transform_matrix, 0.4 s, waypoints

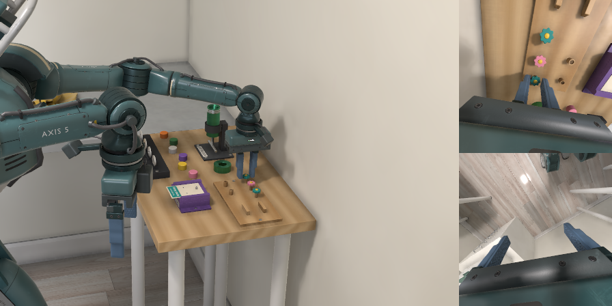R 394 -336 309, 0 0 -100, 0 100 0, 110. L 584 400 38, 0 0 -100, -93 -36 0, 23. Base. Camera 588 -1384 976, -2 90 -44, 100 5 4
right matrix: -1.000 0.001 0.000 0.394 0.001 1.000 0.000 -0.336 0.000 0.000 -1.000 0.309; gripper: 0.110
left matrix: 0.357 -0.934 -0.003 0.584 -0.934 -0.357 0.001 0.400 -0.002 0.003 -1.000 0.038; gripper: 0.023
base: 0.000 0.000 0.000

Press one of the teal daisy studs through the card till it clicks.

left matrix: 0.356 -0.935 -0.003 0.584 -0.935 -0.356 0.001 0.400 -0.002 0.003 -1.000 0.043; gripper: 0.010
